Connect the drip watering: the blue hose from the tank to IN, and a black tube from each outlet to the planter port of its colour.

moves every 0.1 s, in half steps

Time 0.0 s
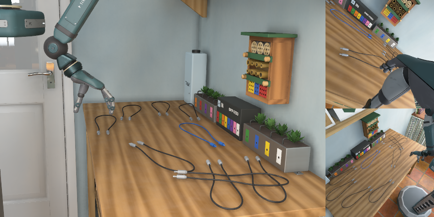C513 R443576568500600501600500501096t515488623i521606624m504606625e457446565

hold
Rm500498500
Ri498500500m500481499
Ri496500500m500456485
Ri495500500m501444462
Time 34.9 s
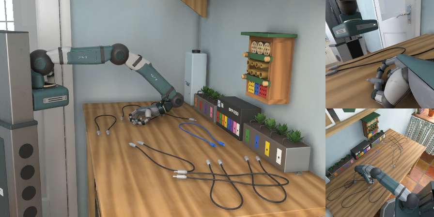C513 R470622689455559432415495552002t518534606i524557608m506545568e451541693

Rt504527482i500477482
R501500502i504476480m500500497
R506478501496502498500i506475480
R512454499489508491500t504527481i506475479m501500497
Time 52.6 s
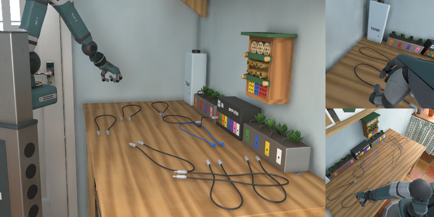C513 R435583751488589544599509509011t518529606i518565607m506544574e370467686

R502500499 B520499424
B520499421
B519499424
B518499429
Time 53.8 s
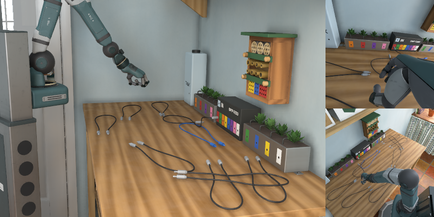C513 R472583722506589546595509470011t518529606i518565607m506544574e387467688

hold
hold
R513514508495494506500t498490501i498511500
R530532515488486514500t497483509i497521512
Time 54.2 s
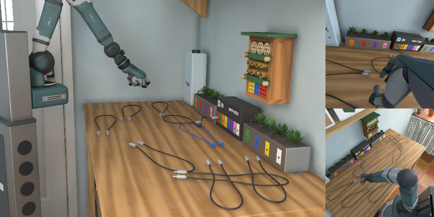C513 R473584722504589545595510471013t518527606i517567608m506544574e389467688

R549552524481480518500t498479516i498522518
R558566530482478520500t499482516
R558572532486484515500t500487510i500507506
R551572530493490507500i500503501
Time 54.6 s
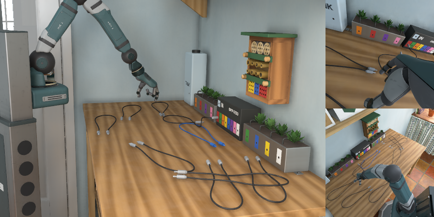C513 R484599728486594532596521483049t516503624i515590625m506544574e407475695

R539560524497494502500
R530544518
R516522508
R504508502
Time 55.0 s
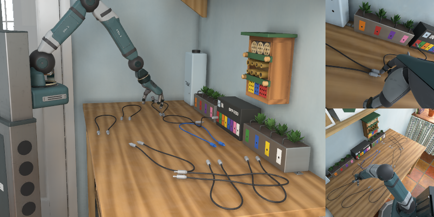C513 R489607732484594531596521484052t516501624i515592625m506544574e417483699

hold
hold
hold
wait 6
R502498499
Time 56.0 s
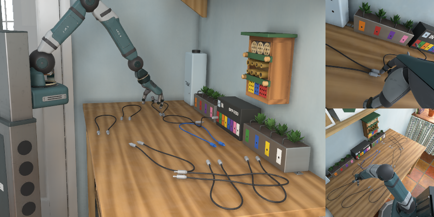C513 R489607732485594531596521484052t516501624i515592625m506544574e417483699

hold
R502500499
hold
hold
R503512518500496500500
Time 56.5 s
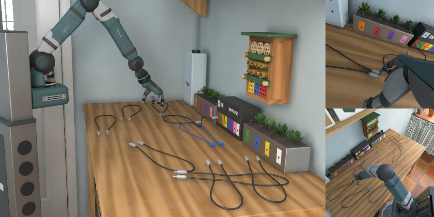C513 R490607732485594531597521484052t516501624i515592625m506544574e418483699

R506526533500494500500
R507534530
R504534516502498499500
R495530503
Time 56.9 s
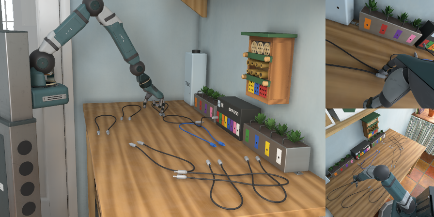C513 R491613736484594531597521487052t516501624i515592625m506544574e422487702

R487524499500498500500
R473514497
R458512496
R449506497500498503500
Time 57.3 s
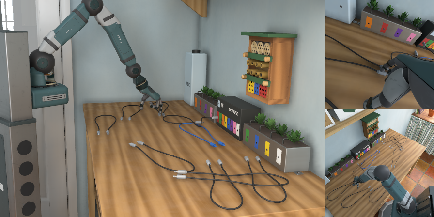C513 R486614736486594531598519488055t516501624i517598624m506544574e421487702

R454498501498496504500i498493502
R474472504499498506500i498492502
R496448505i498493502
R507440503i499498500
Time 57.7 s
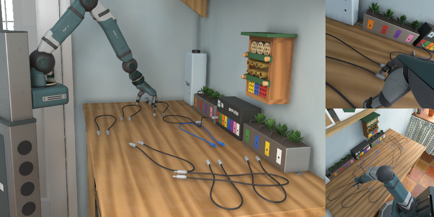C513 R482607736484594531597520489051t516501624i514590626m506544574e416482701

R508450501i500501499
R504472502i501502499
R501490502500500500500
hold
R500500500
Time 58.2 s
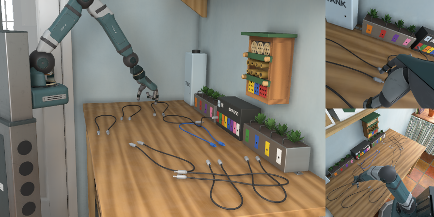C513 R483602736484594531597520489052t516501624i515592625m506544574e412479699

R502500499t500502499i500496497
R508502497495492496500t500508494i500488484
R515506497490482493500t500512486i501487482
R521508495486474488500t500512484i501490486
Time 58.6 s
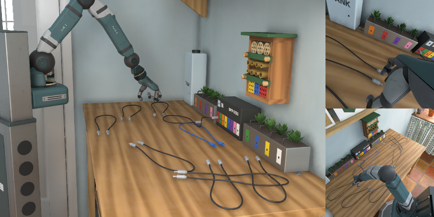C513 R485603735485596525599517497034t516512616i516578610m506544574e413480699

R525508494482468486500t500509487i501491495
R529510492481464484500t501511493i501490499
R530512491481464484500t501509497i501490500
R530512491480466485500t501511499i500495500
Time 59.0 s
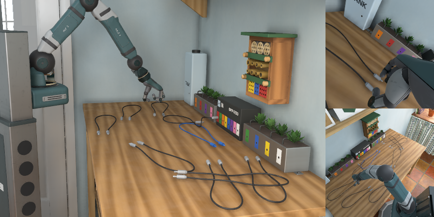C513 R491605733491599508598507520018t517523606i517567608m506544574e416482700

R530514491480468485500t500504500i500498499
R533516491481470484500t501506498i502491496m500500498
R533518491482472486500t500499500i500498500m499500500
R537524490483476487500t501501500m500500501
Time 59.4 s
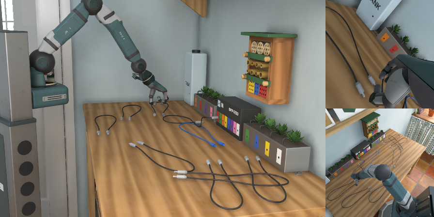C513 R498609730501600494591501540010t517528606i518562606m506544573e421486701

R541530488486482491500t500502499i500498500m500500501
R539532486490488493500t501513495i502489494m500500497
R533528488494494495500t500501500i500501500m500500501
R520516493t500498502i499505502m500500501
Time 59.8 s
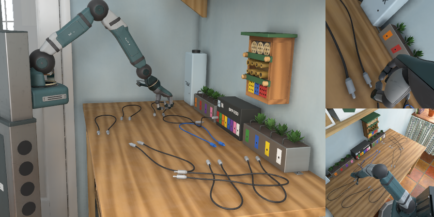C513 R506615728506599488588500547002t518534604i519559605m506544573e427492701

hold
hold
hold
R493516510500496500500t500499500
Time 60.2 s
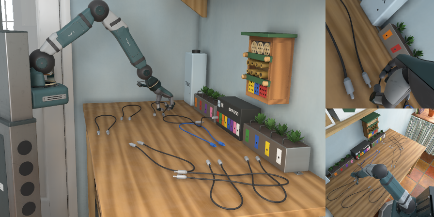C513 R506615728507599488588500547010t518530607i518565608m506544574e428493701

R488532521500494500500
R488540518
R494534509500498500500
R497522502
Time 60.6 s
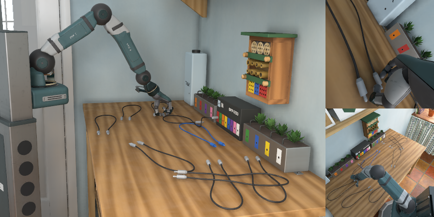C513 R504623731507599487587500550010t518529606i518565607m506544574e431497704

hold
hold
Rt500505500i500496501
R500502500
Ri500496501
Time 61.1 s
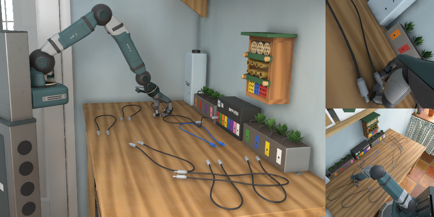C513 R504623731507599488587500550006t518532606i518563607m506544574e431497704

Ri501495500
hold
Rt500498499i500499499
Rt500502497i500497498m500500498
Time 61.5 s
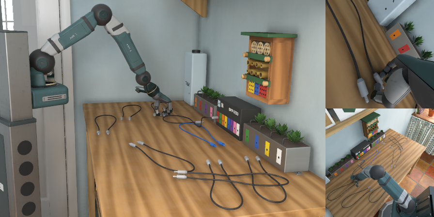C513 R504623731507599488587500550004t518533607i518560607m506544574e431497704

Rt501506496i501495497m500500497
R498498497t501507497i501494498
R492482489500502500500t501507498i501493498m500500497
R483464476501506502500t501507498m500500497
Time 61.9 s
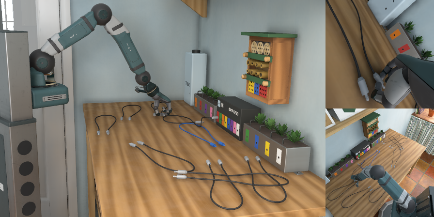C513 R504623731507599487587500550002t518534605i519558606m506544572e430496703

R467460455507518503500m500500497
R456470435515532507500t501508497i501493497m500500497
R446484421522544506500m500500497
R440494413526552509500m500500497
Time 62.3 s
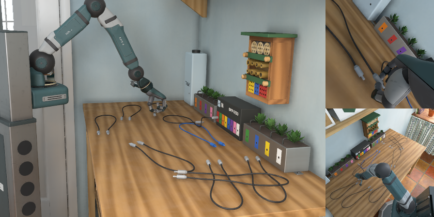C513 R495616719502600496595499531001t518535606i518558607m507544567e424488697

R436498408529556506500
R437500409530556503500t501508496m500500497
R439500411529556499500
R441504414528554497500
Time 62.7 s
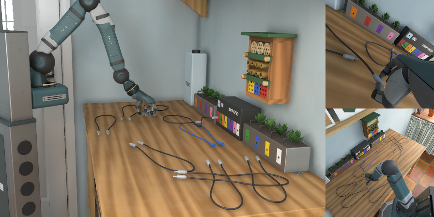C513 R482615701503599517599499490001t517535606i518557607m507544564e419482688

R451514429523546498500m500501498
R463528445518536497500
R479538468509520499500t502507497i501494497
R492540486t502504499i501496499
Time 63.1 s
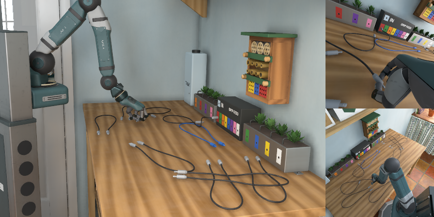C513 R474620691511595528593500464001t517535606i518558607m507545562e423485683

R499526496t501503499i500497499
Rm500500501
Rt500504498
Rt500505498i501496498
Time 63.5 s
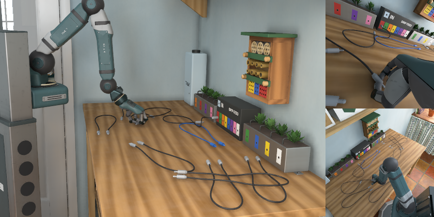C513 R474623690511595528593500464002t518534606i518558607m507545563e425487682

R500504500500500500500t500504498
Rt500501500i500499500
Rt500499500i500501500
R501502502t500496500i499503500
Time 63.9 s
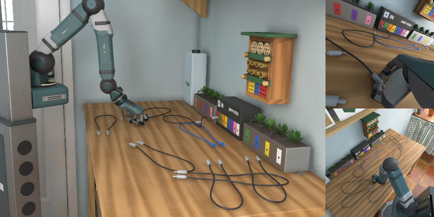C513 R474623690511595528593500464003t519534606i518558608m507545563e425487682

Rt499494502i499505500
Rt498484501i498519500m500499505
Rt495479502i497524499m500498507
Rt496479500i498517499m500498508
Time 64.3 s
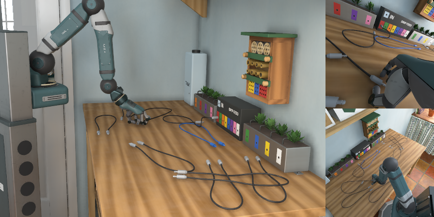C513 R474623690511595528593500464016t518525606i517569608m507544565e425487682

Rt497485499i499507500m500500506
Ri500498501m500501504
R497504500t498493498
R496490498m500500502
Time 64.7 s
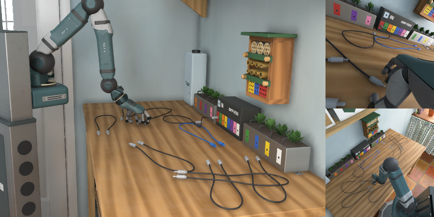C513 R474622690511595528593500464036t515511608i516579608m507544573e425486682

R495474496t499497498
R495458489499502498500t501503498
R493452483500504500500t502505499
R493458480500506500500t502505499
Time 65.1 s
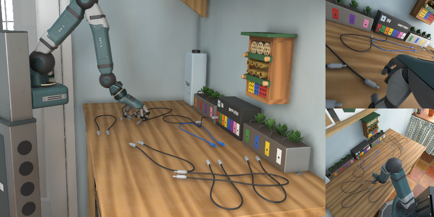C513 R473616689511595528593500463035t514511608i516579608m507543574e417481681

R496468484
R497484490500502500500
hold
hold
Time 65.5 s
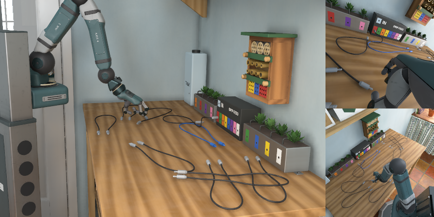C513 R472611686512595528592500461031t515515607i516579608m507543574e413477680

R500500500
R500496500t501505499i501494500
R501484502495492506500t502512499i502488500
R503470505486480515500i502488500
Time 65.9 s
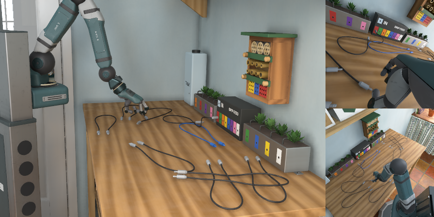C513 R472609686508596525593502464021t517522606i517571608m507543574e411476681

R507462507478466524500t501510500i500495500
R509462509472454530500t501504500i500498500
R510470510470442537500t499495500i500498499m500500499
R511476512468432541500t499495500i500497500m499500500
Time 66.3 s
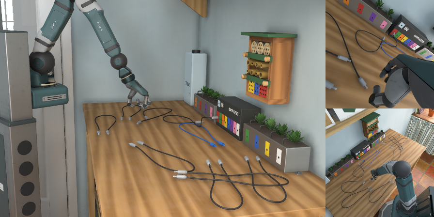C513 R473602687481598503598519497015t517525606i517566607m507543574e404473682

R511484512470424544500t500501500
R509490513474418546500t501503500
R508496514479416547500t501504500
R507498513485414548500t500501499i500498499
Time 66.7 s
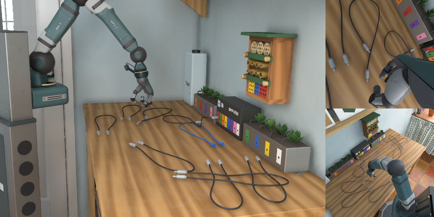C513 R474599688459586468574551544012t517527607i517565608m506543574e412477684

R505500511492414547500t500504498i501495498m501500498
R505504511498412548500t500501499i500498499m501500500
R505506511504414546500t500504499i500496499m500500498
R504506509509418547500t500500501i499503501m500501501
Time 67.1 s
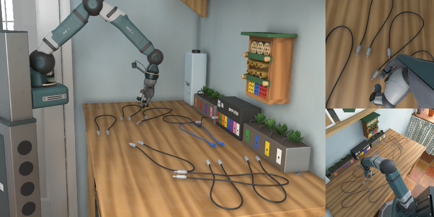C513 R476600689462572442515567573007t517530605i518562607m506543573e424487688

R503508510514422547500
R503510510519426548500
R505512511524430547500m500500501
R505512511527434547500
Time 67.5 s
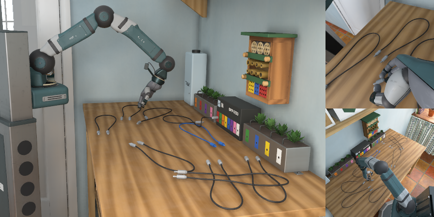C513 R477601691470569434461554575010t517530606i518565608m506544574e435499693

R507516513530440545500
R506522515530446542500
R508534519529454541500
R511544519527460537500
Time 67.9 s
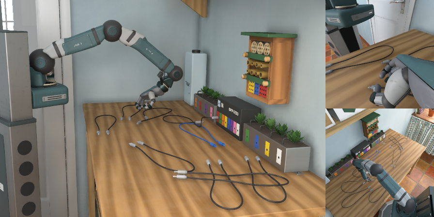C513 R479607695473575440419516557010t517530606i517565608m506544574e444515697

R512550521523470528500
R511546519517478520500
R505528511511488512500
R502510503
